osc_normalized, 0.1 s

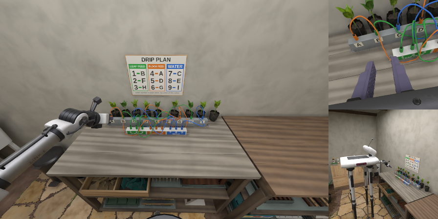R 734 315 1048, 78 -2 -63, -3 -100 0, 27. Base. Head 0 34. Camera 258 0 1434, 83 0 -56, 0 -100 0

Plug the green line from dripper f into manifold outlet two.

[-0.005, 0.031, 0.025, 0.000, 0.000, 0.000, -0.09, 0.000, 0.000, 0.000, 0.000, 0.000]
